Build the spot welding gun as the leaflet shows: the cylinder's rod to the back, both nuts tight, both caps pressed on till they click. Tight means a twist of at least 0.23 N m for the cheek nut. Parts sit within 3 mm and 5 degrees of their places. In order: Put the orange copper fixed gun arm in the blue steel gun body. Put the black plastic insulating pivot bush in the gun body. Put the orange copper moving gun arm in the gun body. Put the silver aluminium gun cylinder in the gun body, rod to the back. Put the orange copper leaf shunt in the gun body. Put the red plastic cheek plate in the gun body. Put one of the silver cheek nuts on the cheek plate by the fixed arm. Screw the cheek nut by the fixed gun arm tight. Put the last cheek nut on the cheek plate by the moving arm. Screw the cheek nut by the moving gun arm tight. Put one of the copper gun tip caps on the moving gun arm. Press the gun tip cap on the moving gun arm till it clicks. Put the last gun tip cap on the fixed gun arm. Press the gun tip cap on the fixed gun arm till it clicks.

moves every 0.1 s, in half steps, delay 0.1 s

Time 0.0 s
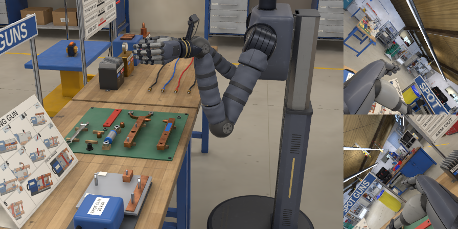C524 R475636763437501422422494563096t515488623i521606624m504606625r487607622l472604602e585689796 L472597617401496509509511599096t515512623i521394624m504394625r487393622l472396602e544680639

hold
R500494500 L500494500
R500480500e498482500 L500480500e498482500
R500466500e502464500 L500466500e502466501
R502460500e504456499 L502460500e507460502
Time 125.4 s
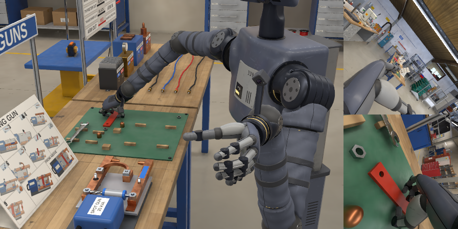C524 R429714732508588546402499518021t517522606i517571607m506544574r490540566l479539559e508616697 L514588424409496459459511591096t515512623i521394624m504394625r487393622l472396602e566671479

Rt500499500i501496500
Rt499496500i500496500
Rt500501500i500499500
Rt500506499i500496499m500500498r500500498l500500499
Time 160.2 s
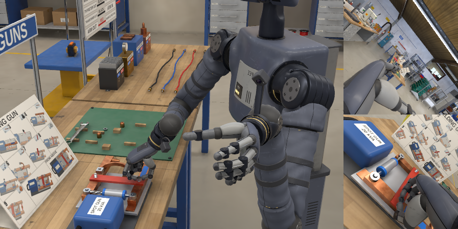C524 R471699574500600500400500496008t517531606i518562609m507545563r490542556l478542551e506668653 L514588424409496459459511591096t515512623i521394624m504394625r487393622l472396602e566671479

Rt500496500i499506500m500499506r500497503l500500503
Ri499503500r500498506l500499504
Rm500500506l501497504
Rm500500506r500500503l501498505
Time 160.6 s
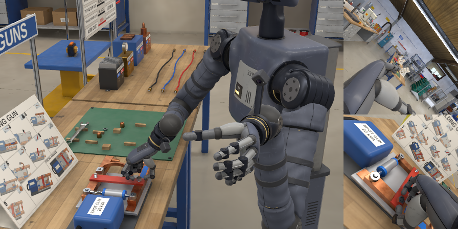C524 R471699574500600500400500496016t517525607i517568608m507544568r490540559l478541553e506668653 L514588424409496459459511591096t515512623i521394624m504394625r487393622l472396602e566671479

R500500500500484500500r500500502l500500503
R498500499500446500500r500500502l500500503e479458557
R498500499500412498500r500500502
R498500500500400498500r500500502
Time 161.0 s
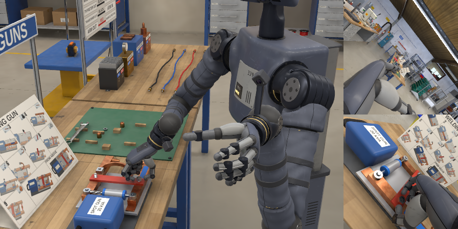C524 R471699573499600501402500478016t517526607i517568608m507544574r490540563l478540558e504664658 L514588424409496459459510591096t515512623i521394624m504394625r487393622l472396602e566671479

R500500500498398499500r500500502l501500501
R500500500498398499500
R500498498498400499500
R499496496498406499500e445422509
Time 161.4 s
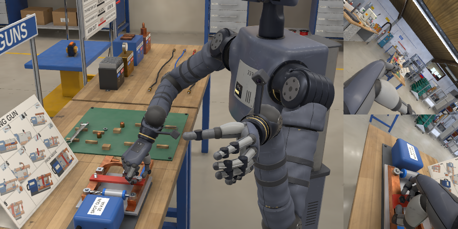C524 R471700573500600501452501412016t517526607i517568608m507544574r490540565l479539560e495644673 L514588424409496459459511591096t515512623i521394624m504394625r487393622l472396602e566671479

R500498498496410499500e434414491
R496498501498414499500
R496498499500418500500e459470467
R501500498500414498500
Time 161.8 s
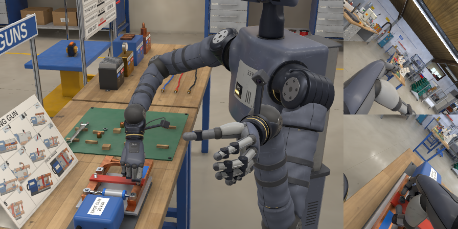C524 R471699573499600501508501400016t517526607i517568608m507544574r490540566l479539560e485633671 L514588424409496459459511591096t515512623i521394624m504394625r487393622l472396602e566671479

R501500498500406498500
R501498498500400498500
R501498498500398500500
R502500500500398500500e464498412
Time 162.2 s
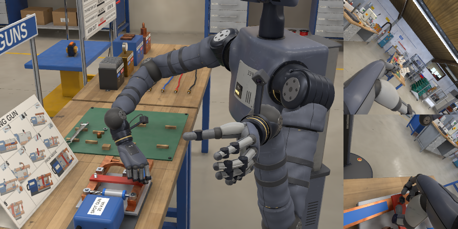C524 R471699573500600500569500428016t517526607i517568608m507544574r490540566l479539560e478633659 L514588424409497459459511591096t515512623i521394624m504394625r487393622l472396602e566671479

R502500500502398500500
R502498500502398500500
R502500500502398500500e477482413
R500500502502398501500
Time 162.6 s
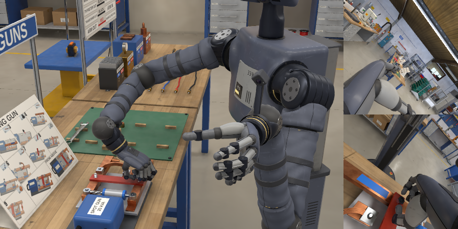C524 R472699572501600499600499505016t517526607i517568608m507544574r490540566l479539560e470632637 L514588424409497459459511591096t515512623i521394624m504394625r487393622l472396602e566671479

R500500502500398502500
R500500502500398502500t500505500i501494500e489480439
R500500502502398501500e486458440
R500500502502420501500i501494500
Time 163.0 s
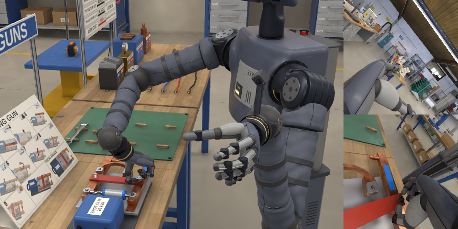C524 R472699573501600499569500573012t517528607i517565608m507544574r490540566l479539560e467626623 L514588424409496459459511591096t515512623i521394624m504394625r487393622l472396602e566671479

R500500500502462501500t500502500i500494500
R500500502500490500500i500494500
R499500502500500500500t500502500i500499499
Rt500499499i500498498
